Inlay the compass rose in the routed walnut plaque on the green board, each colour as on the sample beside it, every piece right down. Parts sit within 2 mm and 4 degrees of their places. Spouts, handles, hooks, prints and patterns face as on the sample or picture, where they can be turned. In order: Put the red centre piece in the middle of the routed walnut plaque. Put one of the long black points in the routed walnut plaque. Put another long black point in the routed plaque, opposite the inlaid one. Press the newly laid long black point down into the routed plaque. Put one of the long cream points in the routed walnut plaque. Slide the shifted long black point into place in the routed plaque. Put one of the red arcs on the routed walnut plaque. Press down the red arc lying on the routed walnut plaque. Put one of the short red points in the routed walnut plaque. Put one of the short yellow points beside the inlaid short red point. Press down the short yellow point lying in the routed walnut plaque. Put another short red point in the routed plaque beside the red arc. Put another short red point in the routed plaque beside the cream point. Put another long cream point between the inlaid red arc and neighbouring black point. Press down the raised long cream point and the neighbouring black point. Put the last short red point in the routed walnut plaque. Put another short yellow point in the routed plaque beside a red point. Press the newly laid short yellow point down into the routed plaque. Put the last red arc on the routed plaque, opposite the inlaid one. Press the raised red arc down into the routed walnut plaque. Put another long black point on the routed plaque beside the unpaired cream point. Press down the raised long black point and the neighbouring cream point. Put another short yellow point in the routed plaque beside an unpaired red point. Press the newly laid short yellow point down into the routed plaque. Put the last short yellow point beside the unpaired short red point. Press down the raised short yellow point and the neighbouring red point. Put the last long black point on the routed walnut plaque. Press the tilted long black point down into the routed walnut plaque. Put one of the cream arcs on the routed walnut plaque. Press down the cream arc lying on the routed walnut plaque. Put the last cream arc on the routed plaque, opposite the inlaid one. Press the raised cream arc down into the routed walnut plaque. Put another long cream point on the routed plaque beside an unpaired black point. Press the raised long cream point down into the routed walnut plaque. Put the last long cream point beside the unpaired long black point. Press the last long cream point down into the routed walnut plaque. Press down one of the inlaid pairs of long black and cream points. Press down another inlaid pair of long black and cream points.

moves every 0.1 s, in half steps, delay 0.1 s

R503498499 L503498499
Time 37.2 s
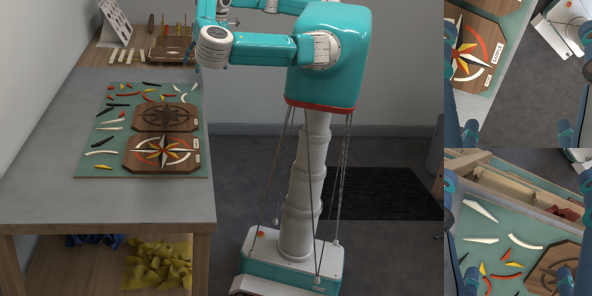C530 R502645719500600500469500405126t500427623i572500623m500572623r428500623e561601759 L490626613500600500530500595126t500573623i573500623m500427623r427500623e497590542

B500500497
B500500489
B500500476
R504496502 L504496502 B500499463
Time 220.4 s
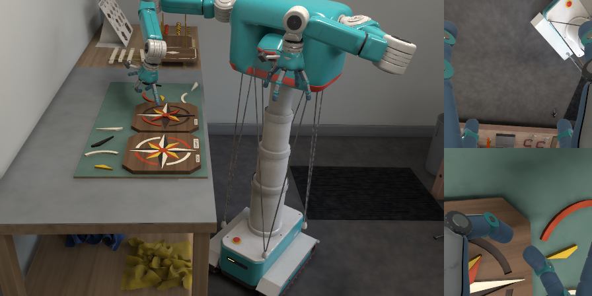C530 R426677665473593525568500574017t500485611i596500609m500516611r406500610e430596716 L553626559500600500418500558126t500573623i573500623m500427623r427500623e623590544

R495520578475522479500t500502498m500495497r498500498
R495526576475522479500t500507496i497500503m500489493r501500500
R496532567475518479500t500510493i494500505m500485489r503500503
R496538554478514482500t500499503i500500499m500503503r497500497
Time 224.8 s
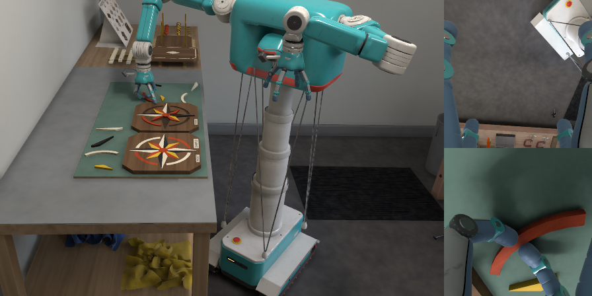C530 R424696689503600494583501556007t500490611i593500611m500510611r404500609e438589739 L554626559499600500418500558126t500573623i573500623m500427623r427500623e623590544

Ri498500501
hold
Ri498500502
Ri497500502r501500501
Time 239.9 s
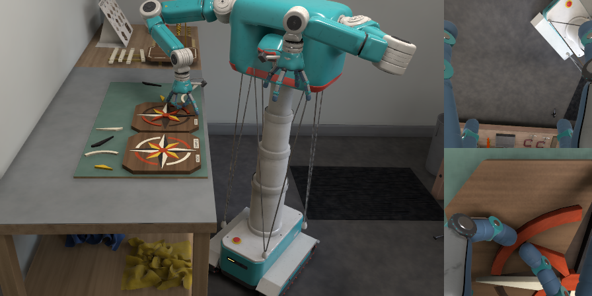C530 R466691660501600501434502425010t500488611i585500617m500512611r415500617e431612717 L553626559500600500418500558126t500573623i573500623m500427623r427500623e623590544

R531468473481500479500i508500495m500507500r492500494
R532468471477500475500i508500494r492500494
R531470473475500474500i506500495
R530472477477500475500r495500495
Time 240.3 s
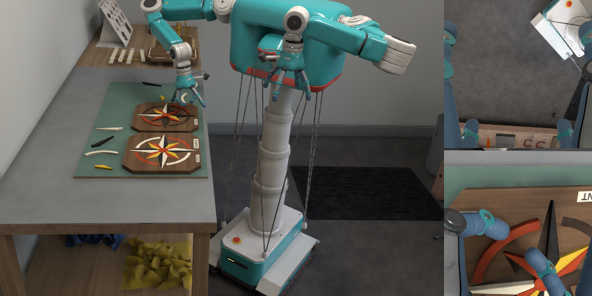C530 R473685654517598487435501424025t500480611i592500612m500519611r408500613e431609720 L553626559500600500418500558126t500573623i573500623m500427623r427500623e623590544

R527472478477500475500i503500497r497500497
R522472482475502474500r497500497
R518474487475502474500
R514476489477500475500
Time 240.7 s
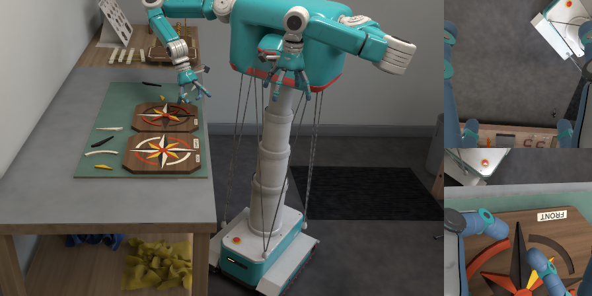C530 R479679649536588470434500424026t500480611i595500609m500520611r407500612e432606726 L553626559500600500418500558126t500573623i573500623m500427623r427500623e623590544

R510480494478500478500
R504488497481500479500
R500496500486500484500
R500504500
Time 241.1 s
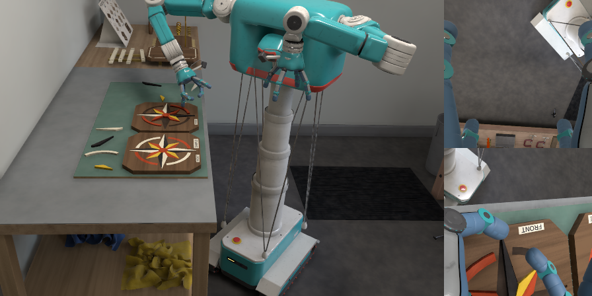C530 R481675647550575457435500424026t500480611i596500608m500520611r407500612e434603731 L554626559500600500418500558126t500573623i573500623m500427623r427500623e623590544

R502508501
R504512500498500499500r498500498
R504518500497500496500r498500498
R504522500496500496500r497500498
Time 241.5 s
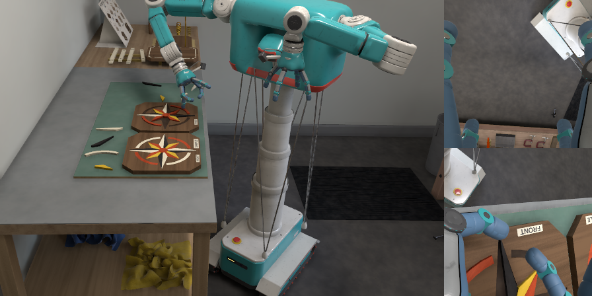C530 R482677647551574455434499425026t500480611i596500608m500520611r406500611e434605732 L554626559499600500418500558126t500573623i573500623m500427623r427500623e623590544

R505524498r501500500
R504524500r496500496
hold
Rr496500496
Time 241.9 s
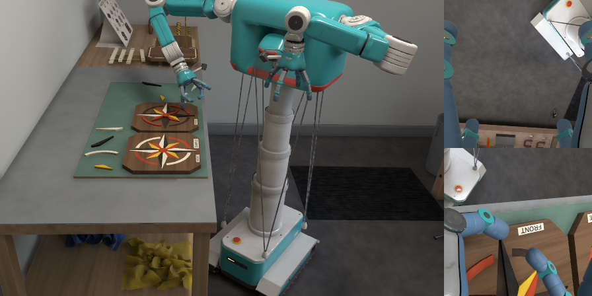C530 R481677647548576456433499425026t500480611i596500608m500520611r407500611e434605731 L554626559499600500418499558126t500573623i573500623m500427623r427500623e623590544

Rr494500495
R504514500
R501500503496498491500
R503496504503496499500t500496500m500504500
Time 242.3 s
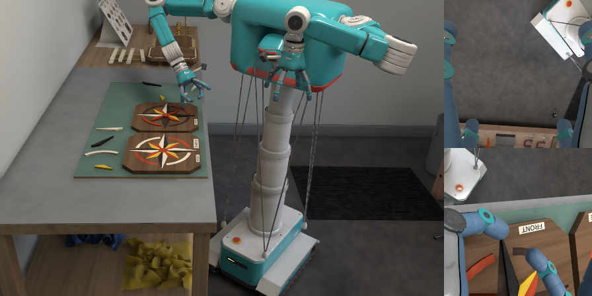C530 R481677647548576456433499425026t500480611i596500608m500520611r408500612e434604732 L554626559499600500418500558126t500573623i573500623m500427623r427500623e623590544

R507496504511496510500r494500494e493496483
R504502506517498520500t500497500r500500499e490496475
R496510509520500523500r502500502
R489516513521500524500
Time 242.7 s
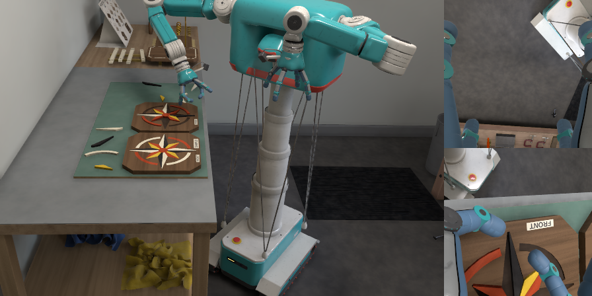C530 R481678648540585465435500424033t500476611i596500608m500523611r402500606e433604728 L554626559499600500418500558126t500573623i573500623m500427623r427500623e623590544

R487518518522500527500
R484518523522500527500
R480516526522500527500
R475516532522500527500
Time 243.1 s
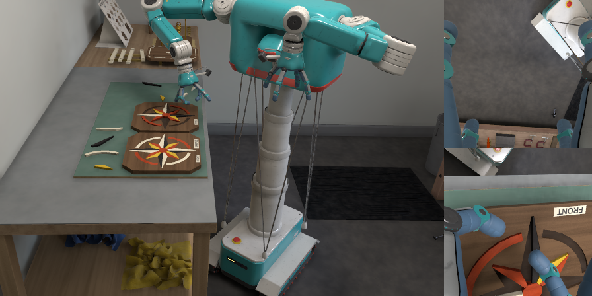C530 R477683653522596481435500424034t500476611i596500608m500523611r403500608e432607723 L554626559499600500418500558126t500573623i573500623m500427623r427500623e623590544

R473518536522500527500
R471516535520500523500
R476512530517500520500
R484508523512500513500
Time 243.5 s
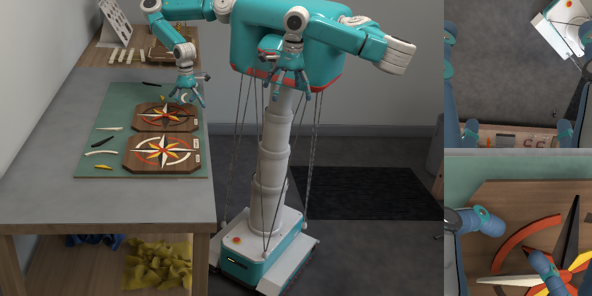C530 R470687660503600496434499424034t500476611i596500608m500523611r404500608e431609720 L554626559500600500418500558126t500573623i573500623m500427623r427500623e623590544

R495502511504500504500
hold
hold
hold
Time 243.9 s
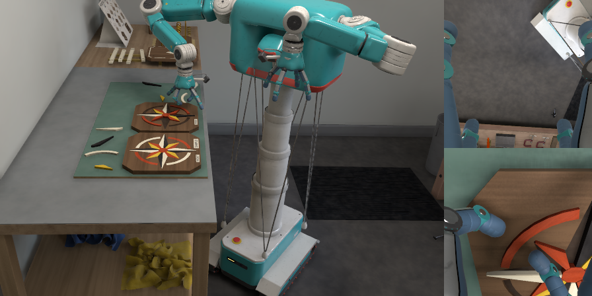C530 R468688662499600500434499424034t500476611i596500608m500523611r404500608e431609719 L554626559500600500418500558126t500573623i573500623m500427623r427500623e623590544

R494492513500498500500t500505500m500495500
R485488526500496500500t500506500
R474490543502492501500m500495500
R464496558502490501500t500504500m500494500
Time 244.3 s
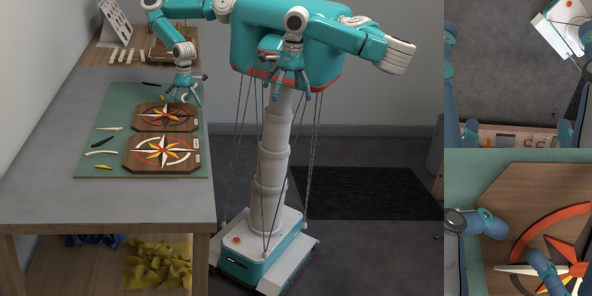C530 R466687666499600500436499423026t500481611i596500608m500520612r404500608e431607722 L553626559500600500418500558126t500573623i573500623m500427623r427500623e623590544

R455498572500488500500t500503500
R447498583499484502500t500503500
R445498587501484503500t500504497i499500501m500493495r501500501
R445498587502484501500t500502500i501500500m500499500r501500500
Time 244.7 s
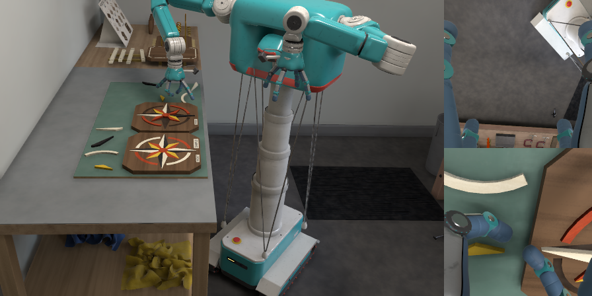C530 R455686682498600500445499417017t500484611i596500608m500515612r404500608e436593736 L554626559500600500418500558126t500573623i573500623m500427623r427500623e623590544

R445498587500484500500
R445498587499484502500m500502502r499500499
R445498589501484503500r498500498
R445498589502484501500r498500498
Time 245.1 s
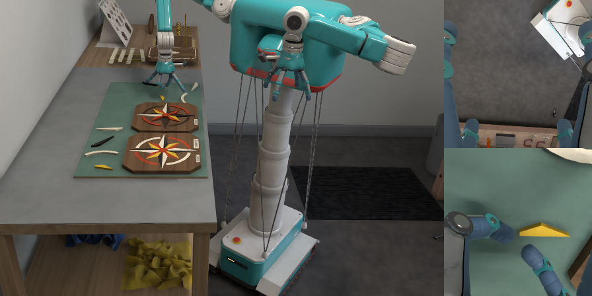C530 R443687701497600501455499411015t500486611i597500608m500514611r406500611e445578746 L554626559500600500418500558126t500573623i573500623m500427623r427500623e623590544

R444498586502484501500r497500497
R445498584501484503500r498500498
R451502576501484503500r498500498
R460508567501486503500
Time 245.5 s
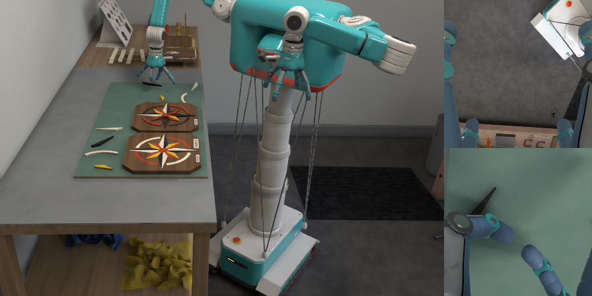C530 R430687720496600501466500406015t500486611i597500608m500514611r407500611e450570749 L554626559500600500418500558126t500573623i573500623m500427623r427500623e623590544

R470516552500490500500
R479522534500492500500r498500498
R487522521
R495516511r496500496
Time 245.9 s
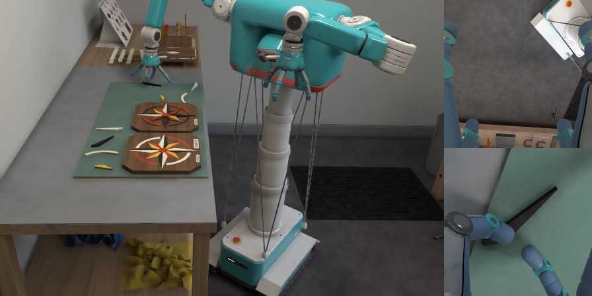C530 R424691730496600501473500404015t500486611i597500608m500514611r408500612e450571749 L553626559500600500418500558126t500573623i573500623m500427623r427500623e623590544

R498508504
hold
R502498501
hold
R502498501
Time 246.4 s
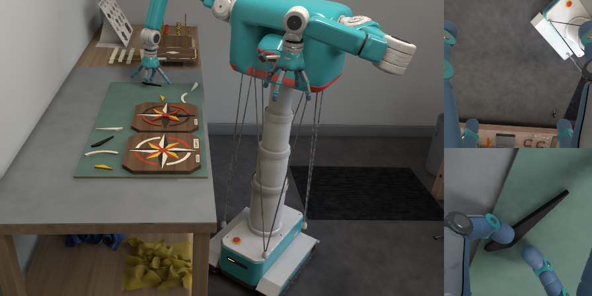C530 R423693731496600501473500404015t500486611i597500608m500514611r408500612e448573749 L554626559500600500418500558126t500573623i573500623m500427623r427500623e623590544

R500506500
R500514500500498500500
R502514501
R501510503
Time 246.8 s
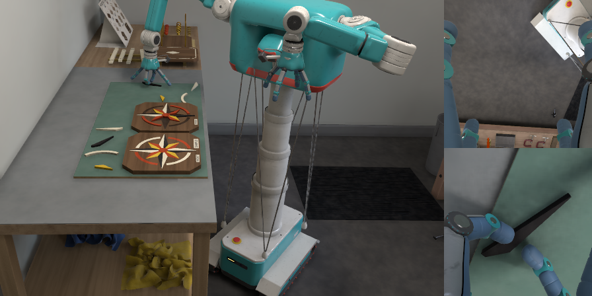C530 R423695731496600501474500403015t500486611i597500608m500514611r408500612e448575749 L554626559500600500418500558126t500573623i573500623m500427623r427500623e623590544

R500504500
R500500500
hold
Rt500504500m500496500
Rt500505500m500495500
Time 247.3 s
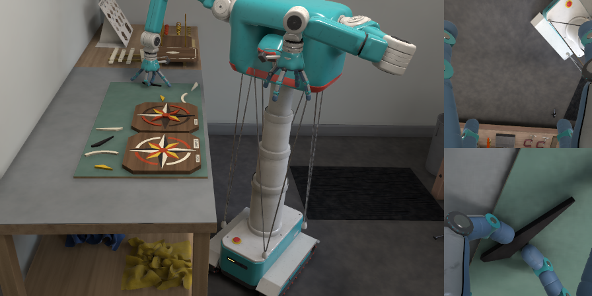C530 R423696731496600501474500403015t500486611i597500608m500514611r408500612e447576749 L554626559500600500418500558126t500573623i573500623m500427623r427500623e623590544

Rt500505500m500495500
Rm500495500
Rt500502498i499500501m500497497r496500497
Ri496500503m500496496r499500499
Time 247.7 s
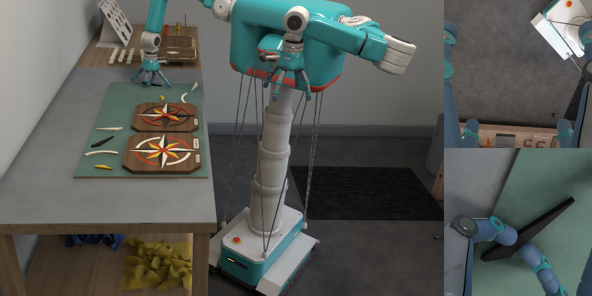C530 R423696731496600501474500403008t500489612i597500608m500511613r408500612e447576749 L554626559499600500418500558126t500573623i573500623m500427623r427500623e623590544

Rt500503497i495500504m500496496r501500500
Ri495500504r503500502
Ri495500504r505500504
Ri495500504r505500503
Ri495500504r505500504
